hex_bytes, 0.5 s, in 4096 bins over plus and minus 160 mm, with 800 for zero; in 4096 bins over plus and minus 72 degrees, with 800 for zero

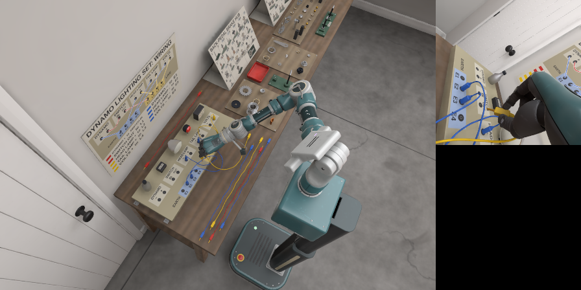R -47 1352 647, -52 85 0, -69 -43 -58, 1, tips 16 34 124, 16 56 126, 6 45 64, -10 43 57, -22 41 52. Base. Camera 1482, 2 89 46, 100 -2 0

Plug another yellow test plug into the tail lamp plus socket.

33237B8DD771665488FFF7EB7CA81B7F382E8177FD8018088008008007FA80080F800800800
